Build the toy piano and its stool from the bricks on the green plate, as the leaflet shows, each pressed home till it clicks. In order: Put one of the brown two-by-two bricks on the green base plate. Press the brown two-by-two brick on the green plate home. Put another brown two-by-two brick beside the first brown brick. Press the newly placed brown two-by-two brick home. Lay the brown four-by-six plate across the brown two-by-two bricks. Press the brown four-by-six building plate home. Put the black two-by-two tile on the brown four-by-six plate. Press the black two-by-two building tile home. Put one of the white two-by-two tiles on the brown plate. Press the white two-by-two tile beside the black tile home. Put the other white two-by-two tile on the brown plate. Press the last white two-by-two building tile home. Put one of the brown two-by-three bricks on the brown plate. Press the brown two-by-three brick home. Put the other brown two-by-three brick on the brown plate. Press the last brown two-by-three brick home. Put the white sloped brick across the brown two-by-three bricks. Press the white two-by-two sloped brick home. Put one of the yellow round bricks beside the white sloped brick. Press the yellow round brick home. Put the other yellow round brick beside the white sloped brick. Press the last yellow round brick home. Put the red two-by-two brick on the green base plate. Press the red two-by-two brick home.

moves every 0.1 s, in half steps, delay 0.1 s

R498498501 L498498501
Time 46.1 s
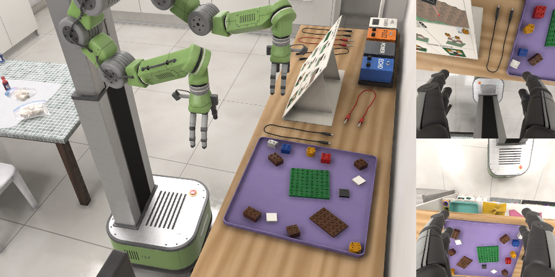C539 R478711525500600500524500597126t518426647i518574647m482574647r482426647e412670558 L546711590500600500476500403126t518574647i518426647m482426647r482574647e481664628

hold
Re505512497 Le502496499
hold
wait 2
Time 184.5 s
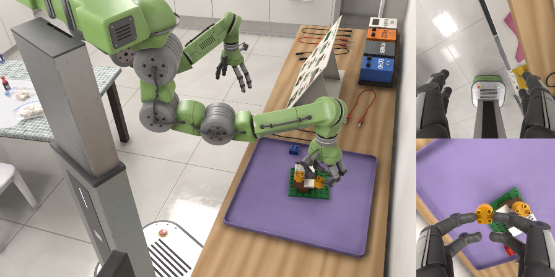C539 R566738493501600499425501566025t518478631i518519630m482514629r482485629e490686499 L504736633500600500568500427126t518574647i518426647m482426647r482574647e438695600

R458476608501440503500
R463486595501446503500
R468500582502456501500
R476520555502470501500
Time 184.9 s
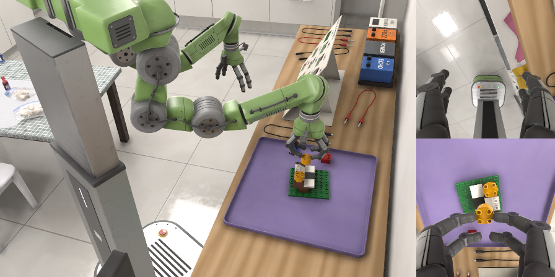C539 R558734515500600499405500530025t518478631i518519630m482514629r482485629e483685505 L504736633500600500568500427126t518574647i518426647m482426647r482574647e438695600

R485534533502482501500
R492536514502492501500e497510503
R496530505
R496518500
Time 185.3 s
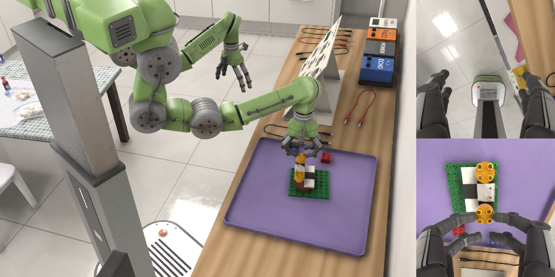C539 R556741521500600500402500519025t518478631i518519630m482514629r482485629e480687507 L504736633500600500568500427126t518574647i518426647m482426647r482574647e438695600

hold
hold
hold
hold
R498502499500506500500
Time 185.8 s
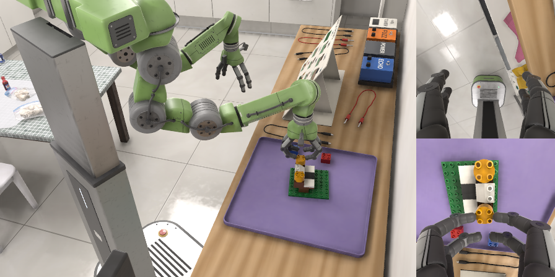C539 R555743521500600500402500519025t518478631i518519630m482514629r482485629e480688507 L504736633500600500568500427126t518574647i518426647m482426647r482574647e438695600

R497504497500510500500
R497504497
R497502497
R496500499
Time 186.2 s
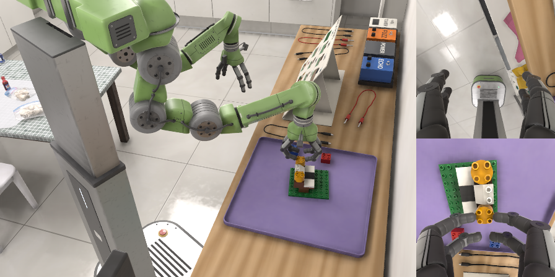C539 R555744521500600500403500523025t518478631i518519630m482514629r482485629e480688507 L504736633500600500568500427126t518574647i518426647m482426647r482574647e438695600

R496500499
R496502500
R497502501
hold
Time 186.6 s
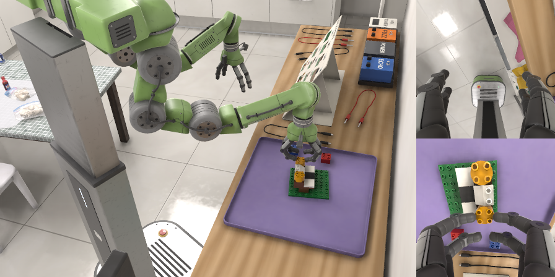C539 R555745521500600500403500523025t518478631i518519630m482514629r482485629e480688507 L504736633500600500568500427126t518574647i518426647m482426647r482574647e438695600

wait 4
Rt500502499i500498500
R498498499t500501500i500499500
Rt500499500i500501500m500501500r500499500
R498496499t500498500i500502500m500502500r500498500
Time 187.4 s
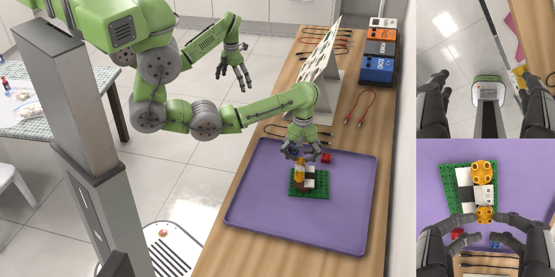C539 R555745521500600500403500523025t518478631i518520631m482514629r482485629e480688507 L504736633500600500568500427126t518574647i518426647m482426647r482574647e438695600

R496490499503498499500t500496500i500503500m500503500r500497500
R496486499505496498500t500495500i500505500m500508501r500492501
R498484499507494498500t500497500m500509501r500492501
R498484499507494498500t500508500i500497500m500499502r500502501
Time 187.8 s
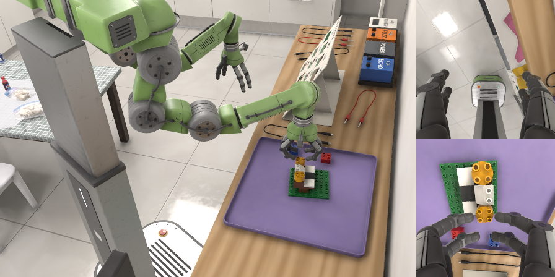C539 R555743521500600503402500521033t518474631i518523630m482518629r482481629e479688506 L504736633500600500568500427126t518574647i518426647m482426647r482574647e438695600

Rt500510500i500490500m500496501r500504501
R498498499t500509500i500488500m500491501r500510501
Rt500505500i500495500m500495500r500505500
R498500499i500495500m500496500r500505500
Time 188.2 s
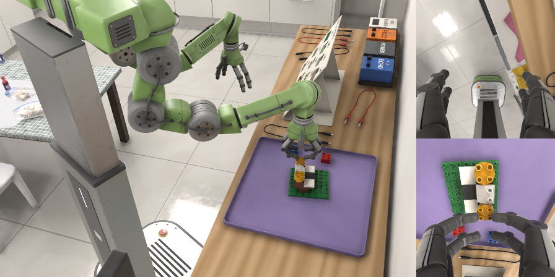C539 R556742521501600505402500519016t518483631i518515631m482515631r482485631e479688506 L504736633500600500568500427126t518574647i518426647m482426647r482574647e438695600

R496502500t500502500i500498500
R496502500t500503500
R498506499t500500499i500499499m500498499r500501499
R498510499t500502498i500495498m500495498r500505498
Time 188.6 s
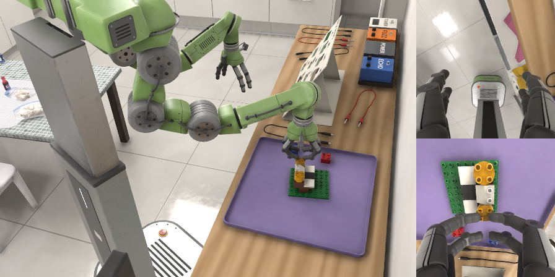C539 R555742521501600505402500519010t518486631i518512631m482513631r482488631e479688506 L504736633500600500568500427126t518574647i518426647m482426647r482574647e438695600

R498514499t500500499i500499500m500499500r500501500
R497518501t500502500i500497500m500497499r500503499
R497522501t500503500i500496499m500496498r500504498
R500524500
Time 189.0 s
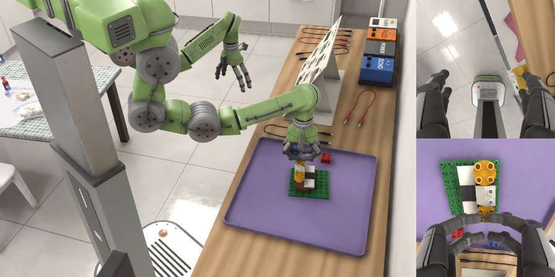C539 R556744521501600505402500519005t518488628i518509628m482510630r482490630e479689506 L504736633500600500568500427126t518574647i518426647m482426647r482574647e438695600

R498528499
R494530500t500500503i500501503m500499500r500501500
R492530499t500498505i500502504m500501501r500499501
R492530499i500503504r500498501
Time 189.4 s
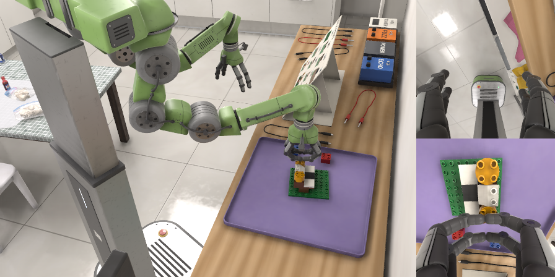C539 R557745521502600504402501519000t518492624i518506625m482507628r482493628e480690506 L504736633500600500568500427126t518574647i518426647m482426647r482574647e438694600

R492532499t500497505
Rm500502500
Rt500497506i500503505
Rm500501500
Rt500498505i500502504m500498499r500501499
Ri500501504m500497499r500502499
R492528499t500499505i500500504r500503499
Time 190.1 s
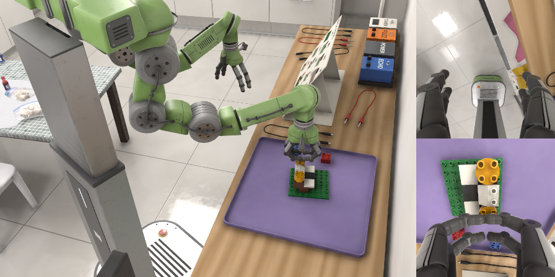C539 R557746521502600503402501519000t518492624i518506624m482509629r482491629e480690506 L504736633500600500568500427126t518574647i518426647m482426647r482574647e438694600

R493518497r500502499
R496502499t500498505i500501504
R502478501t500494506i500506505m500504501r500495501
R513460510503502499500t500486506i500515504m500514502r500486502
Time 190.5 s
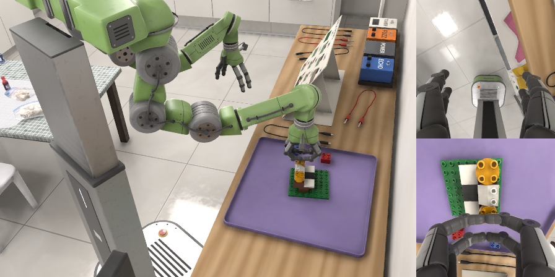C539 R557745521501600503402500519000t519492625i518506626m482507628r482493628e480689506 L504736633500600500568500427126t518574647i518426647m482426647r482574647e438695600

R540470529501504498500t500482504i500520503m500520502r500480502
R564498546497508501500t500485502i500517501
R578518558496510500500
R581526561496510500500
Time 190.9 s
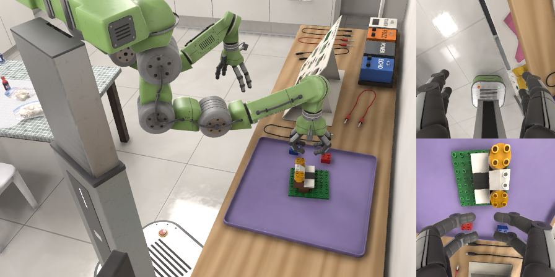C539 R565741526500600503403500522033t519475632i518524631m482524630r482476630e490686509 L504736633500600500568500427126t518574647i518426647m482426647r482574647e438695600

R568532552496508499500m500502500r500498500
R548534538499506497500t500501499
R524534520499504497500
R508526507
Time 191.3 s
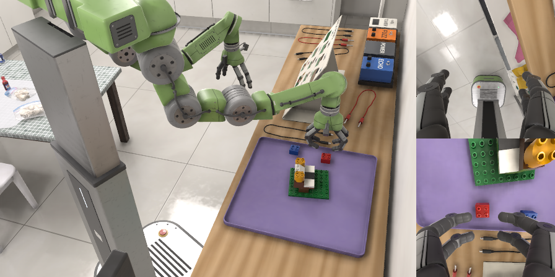C539 R580748537499600500404499528041t519471632i518528630m482528630r482472630e506683516 L505736633500600500568500427126t518574647i518426647m482426647r482574647e438695600

R497516501
hold
R497500501
hold
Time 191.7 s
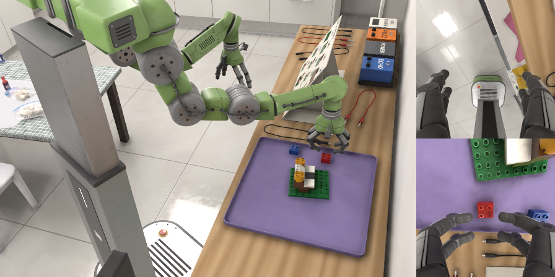C539 R581752538500600500404500529040t519472631i518528630m482528630r482472630e507684517 L504736633500600500568500427126t518574647i518426647m482426647r482574647e438695600

hold
hold
hold
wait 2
R496506499
